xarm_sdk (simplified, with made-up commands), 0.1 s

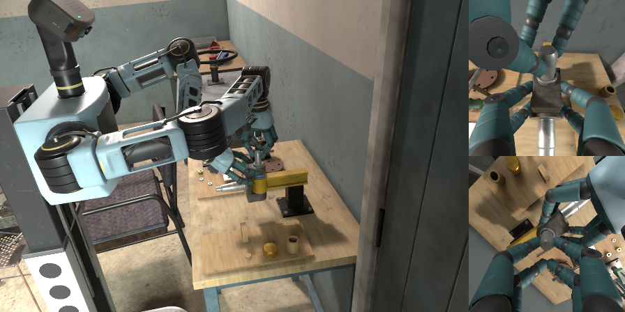R 521 26 214, 0 0 -100, -80 60 0, 14, tips 19 -15 131, 19 16 131, -19 6 128, -19 -6 128. L 485 12 151, 79 0 -61, 0 -100 0, 31, tips 19 23 130, 19 -24 131, -19 -25 131, -19 24 131. Base. Camera 325 -910 715, 11 87 -47, 98 -17 -9
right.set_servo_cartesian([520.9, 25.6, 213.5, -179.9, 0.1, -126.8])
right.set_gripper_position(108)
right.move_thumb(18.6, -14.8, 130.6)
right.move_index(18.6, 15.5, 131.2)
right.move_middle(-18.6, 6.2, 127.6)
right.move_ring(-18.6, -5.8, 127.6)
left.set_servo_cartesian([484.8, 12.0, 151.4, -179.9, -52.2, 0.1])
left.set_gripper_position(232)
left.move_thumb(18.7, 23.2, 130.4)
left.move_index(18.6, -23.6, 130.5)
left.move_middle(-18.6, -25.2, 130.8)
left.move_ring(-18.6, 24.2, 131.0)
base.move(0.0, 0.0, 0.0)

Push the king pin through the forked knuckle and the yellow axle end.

right.set_servo_cartesian([519.8, 25.2, 196.5, -179.8, 0.1, -126.8])
right.set_gripper_position(3)
right.move_thumb(18.6, -3.6, 126.4)
right.move_index(18.6, -2.8, 123.7)
right.move_middle(-18.6, -0.8, 124.5)
right.move_ring(-18.6, 1.2, 124.4)
left.set_servo_cartesian([483.4, 12.2, 154.8, -179.8, -52.0, 0.1])
left.set_gripper_position(119)
left.move_thumb(19.0, -0.2, 122.1)
left.move_index(17.6, 14.1, 109.8)
left.move_middle(-19.6, 14.6, 109.0)
left.move_ring(-18.6, -14.8, 110.0)
base.move(0.0, 0.1, 0.0)
